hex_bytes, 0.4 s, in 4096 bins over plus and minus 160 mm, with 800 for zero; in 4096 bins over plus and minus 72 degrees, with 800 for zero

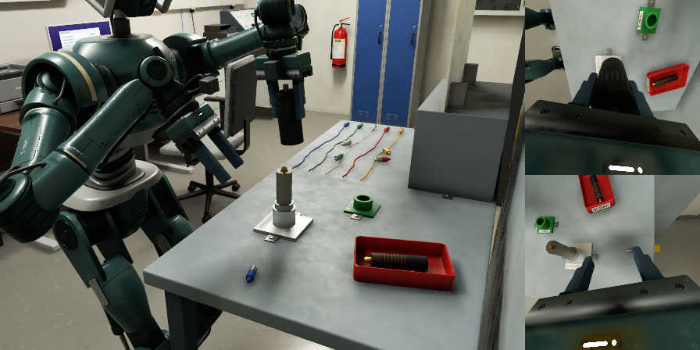R -63 305 773, 62 77 -16, -26 0 -97, 66. L 52 249 951, 12 99 -3, 77 -12 -62, 49. Base. Camera 494, 0 38 92, 100 1 0

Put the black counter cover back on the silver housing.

7F5AB86EC7688038A966A5AD8E89EF8B67C3767ACC800800800
